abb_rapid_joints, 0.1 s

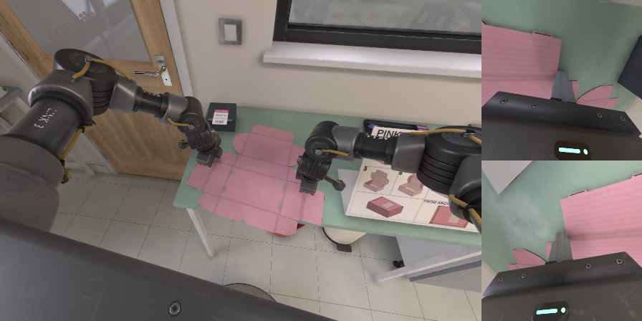R joints 77 10 -107 84 -72 -30 80, 560 -118 877, 30 -13 -94, -95 8 -32, 0. L joints 86 29 -124 91 -43 -20 55, 583 245 874, 31 -3 -95, 95 -8 32, 0. Torso joints 844. Base. Camera 121 19 1531, 58 15 -80, 25 -97 0
T_ROB_R: MoveAbsJ [77.0,9.8,-107.1,83.6,-72.0,-29.8,80.4], vmax, fine, tool0;
T_ROB_R: g_MoveTo 0.0;
T_ROB_L: MoveAbsJ [85.7,29.2,-123.8,91.4,-43.5,-19.8,54.6], vmax, fine, tool0;
T_ROB_L: g_MoveTo 0.0;
Set_torso [843.6];
Set_base [0.0,0.0,0.0];

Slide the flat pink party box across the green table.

T_ROB_R: MoveAbsJ [78.3,8.2,-110.4,88.8,-72.9,-29.6,88.1], vmax, fine, tool0;
T_ROB_L: MoveAbsJ [84.6,32.1,-122.1,95.3,-44.8,-22.5,54.1], vmax, fine, tool0;
T_ROB_L: g_MoveTo 0.2;
Set_base [0.1,0.0,0.0];
